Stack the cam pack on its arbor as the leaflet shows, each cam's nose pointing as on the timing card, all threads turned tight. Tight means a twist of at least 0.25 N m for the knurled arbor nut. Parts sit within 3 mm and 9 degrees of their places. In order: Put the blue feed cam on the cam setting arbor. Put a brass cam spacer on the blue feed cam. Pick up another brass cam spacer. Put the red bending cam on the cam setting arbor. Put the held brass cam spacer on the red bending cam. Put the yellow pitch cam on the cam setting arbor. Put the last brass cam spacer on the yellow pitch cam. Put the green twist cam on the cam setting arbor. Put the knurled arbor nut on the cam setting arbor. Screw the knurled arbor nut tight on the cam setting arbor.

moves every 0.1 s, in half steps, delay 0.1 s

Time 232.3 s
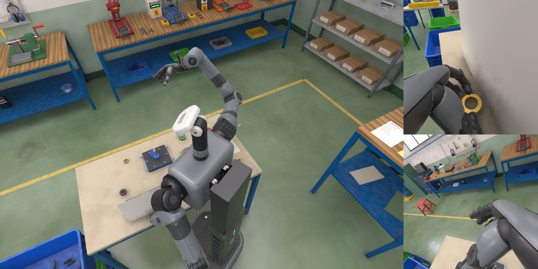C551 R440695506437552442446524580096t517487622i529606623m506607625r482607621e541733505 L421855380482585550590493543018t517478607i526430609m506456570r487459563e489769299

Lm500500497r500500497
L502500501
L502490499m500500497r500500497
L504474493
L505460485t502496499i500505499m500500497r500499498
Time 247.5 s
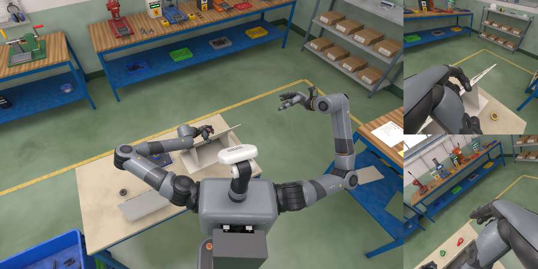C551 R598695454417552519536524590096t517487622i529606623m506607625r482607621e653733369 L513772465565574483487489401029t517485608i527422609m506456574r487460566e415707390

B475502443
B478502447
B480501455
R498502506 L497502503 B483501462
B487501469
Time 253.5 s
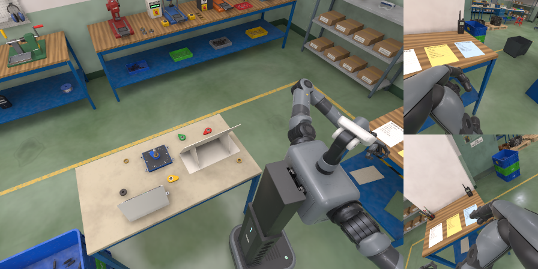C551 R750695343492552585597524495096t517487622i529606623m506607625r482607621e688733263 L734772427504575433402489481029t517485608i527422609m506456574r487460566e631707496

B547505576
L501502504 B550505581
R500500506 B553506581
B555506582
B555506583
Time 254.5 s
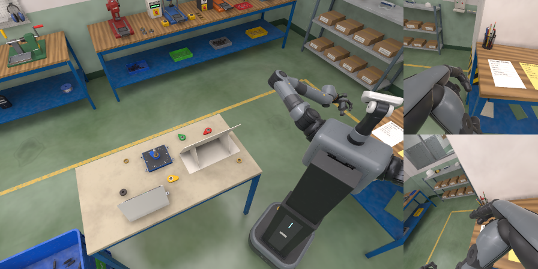C551 R787695462443552564582524553096t517487622i529606623m506607625r482607621e786732367 L724772520543574449432489428029t517485608i527422609m506456574r487460566e598707517

B548505565
L499498498 B544504561
R497498495 B540504556
B536504549
R497498495 B531503541
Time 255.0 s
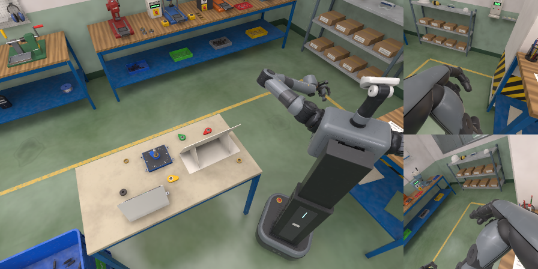C551 R781695509430552549567524570096t517487622i529606623m506607625r482607621e800732410 L707772552553574460450489414029t517485608i527422609m506456574r487460566e587707519

L499498498 B525503531
R500498494 B520502522
B514502514
R503498490 L504498495 B508502506
L504498495
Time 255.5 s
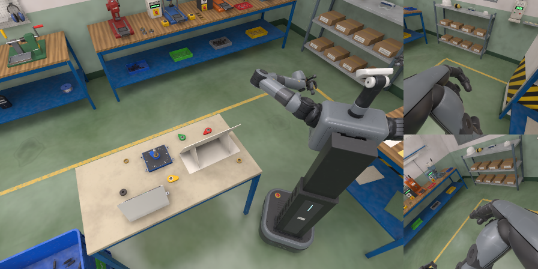C551 R772695536424552540557524578096t517487622i529606623m506607625r482607621e805732439 L693772568558574467462489408029t517485608i527422609m506456574r487460566e579707519

hold
hold
hold
hold
hold
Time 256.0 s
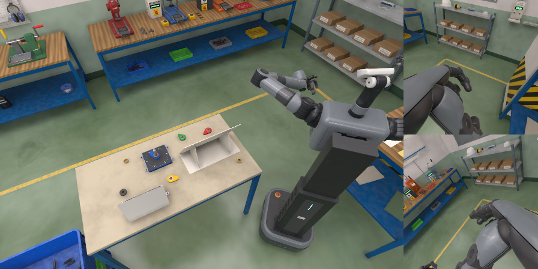C551 R773695534424552540558524578096t517487622i529606623m506607625r482607621e806733439 L694771567558574467462489408029t517485608i527422609m506456574r487460566e580707521

hold
hold
hold
hold
B501500501
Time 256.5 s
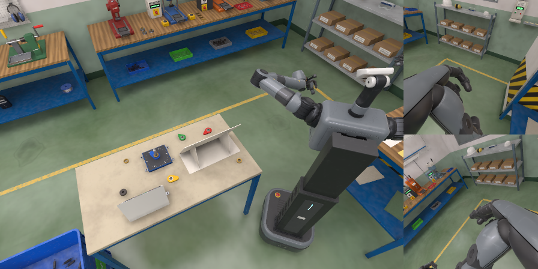C551 R773695535424552540557524578096t517487622i529606623m506607625r482607621e806733440 L694772568558574467462489408029t517485608i527422609m506456574r487460566e580707520

B504500506
B510500514
B516500522
R497502510 B522500526
L498504508 B528500532
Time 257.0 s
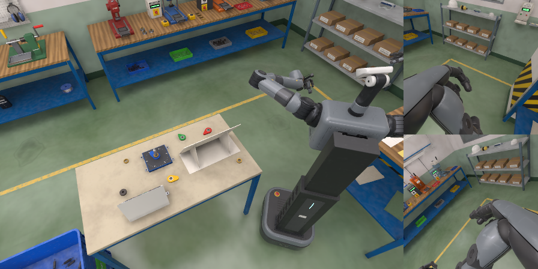C551 R768694543422552536553524581096t517487622i529606623m506607625r482607621e806733451 L687771572560575471468489406029t517485608i527422609m506456574r487460566e576707518

B534501539
B539501547
R497500503 L498500501 B543501553
B546501560
B550502567
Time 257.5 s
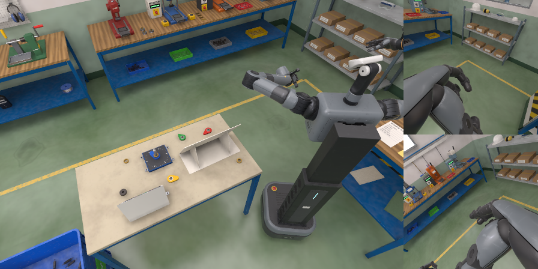C551 R749695578417552521537524590096t517487622i529606623m506607625r482607621e804732494 L665772591564575482485489402029t517485608i527422609m506456574r487460566e565707517

R495500503 L496502501 B552502573
B554503576
R496500501 B555503579
B556503580
B556503580
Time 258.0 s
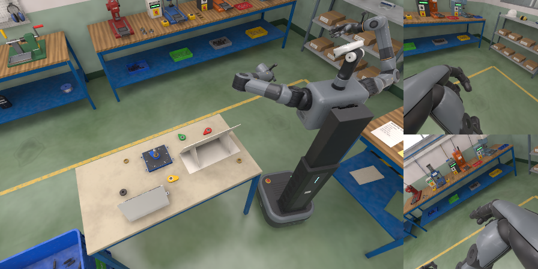C551 R709695622414552496510524596096t517487622i529606623m506607625r482607621e786732556 L625772610567574501514489402029t517485608i527422609m506456574r487460566e550707511

B555503580
B552503578
B550503575
B548503570
B544503564
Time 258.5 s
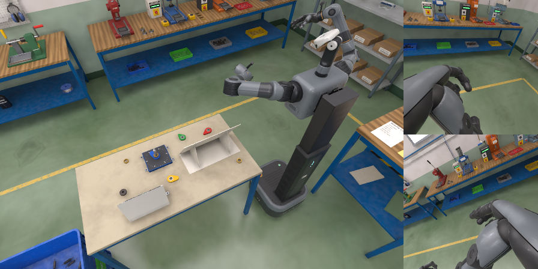C551 R651695655420552469479524595096t517487622i529606623m506607625r482607621e741732621 L575772617563574522544489411029t517485608i527422609m506456574r487460566e535707498

B540502557
B535502550
B530501543
R506498495 B524501535
R507498496 B518501526
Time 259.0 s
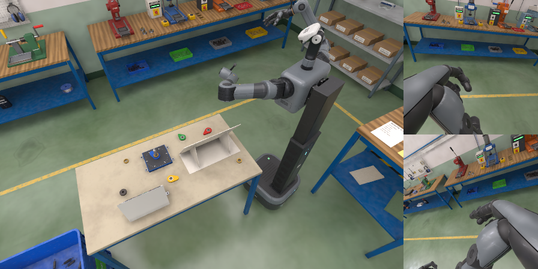C551 R614695665427552455462524589096t517487622i529606623m506607625r482607621e714732644 L547772613558574533560489421029t517485608i527422609m506456574r487460566e530707491

L504496499 B512501518
L506496500 B506501509
R507498498
hold
hold
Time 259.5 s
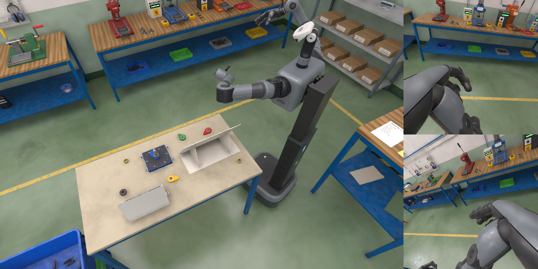C551 R604695667430552451458524587096t517487622i529606623m506607625r482607621e705733651 L539772612556574536564489424029t517485608i527422609m506456574r487460566e528707489

hold
L498502501
L498502501
hold
hold
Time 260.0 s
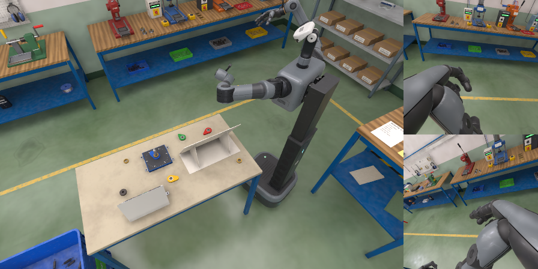C551 R604695666430552451457524587096t517487622i529606623m506607625r482607621e704733651 L539772612556574536564489424029t517485608i527422609m506456574r487460566e528707488

B500500500
B500500504
B500500514
B500500528
R497500497 L497500497 B500500542
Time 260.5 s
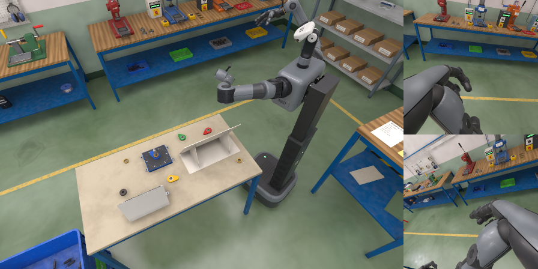C551 R602695666430552450456524587096t517487622i529606623m506607625r482607621e702733652 L538772610555574537565489425029t517485608i527422609m506456574r487460566e529707486

B500500553
R495500494 L497500495 B500500561
R495498496 B500500568
L501500498 B500500573
B499500576
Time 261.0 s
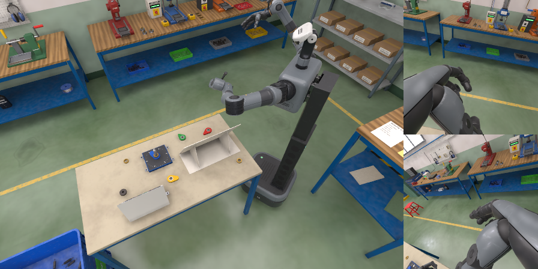C551 R572695651444552436437524574096t517487622i529606623m506607625r482607621e669732661 L522772582546574549581489442029t517485608i527422609m506456574r487460566e545707456

B499500576
B499500575
B500500570
B500500563
B499500554
